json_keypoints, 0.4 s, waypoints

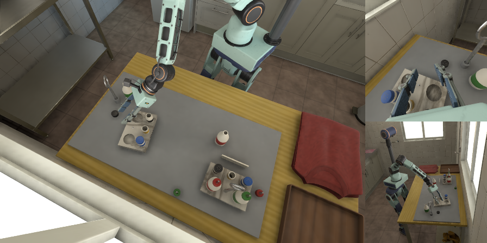R 710 -89 111, 66 -29 -70, -41 -91 -1, 54. Base. Camera 792 343 803, -32 -29 -90, -71 71 2
{"arm": {"points": [630.9, -53.8, 194.4, 724.9, -55.0, 111.2, 694.6, -122.4, 110.8]}, "base": [0.0, 0.0, 0.000]}

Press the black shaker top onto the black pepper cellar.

{"arm": {"points": [635.2, -122.0, 162.8, 727.5, -130.0, 78.1, 692.5, -195.2, 78.4]}, "base": [-0.1, 0.0, 0.000]}
